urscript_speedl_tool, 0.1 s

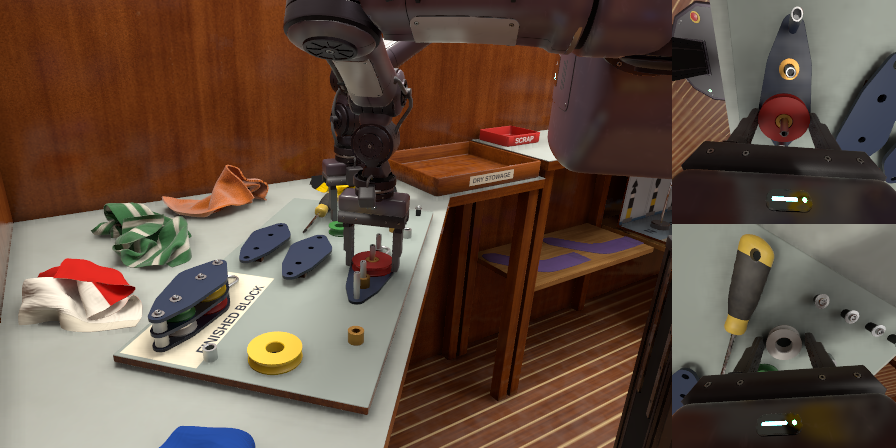R 31 387 1028, 0 100 0, 97 0 24, 59. L 64 381 784, 0 100 0, -96 0 29, 69. Base. Camera 416, 0 37 93, 100 0 0

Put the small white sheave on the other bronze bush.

speedl(in_tool([0.000, 0.000, 0.000, 0.00, 0.00, 0.00]), a=5) # right
rq_move(177) # right
speedl(in_tool([0.000, 0.000, 0.000, 0.00, 0.00, 0.00]), a=5) # left
rq_move(121) # left
set_base([0.000, 0.000, 0.00])
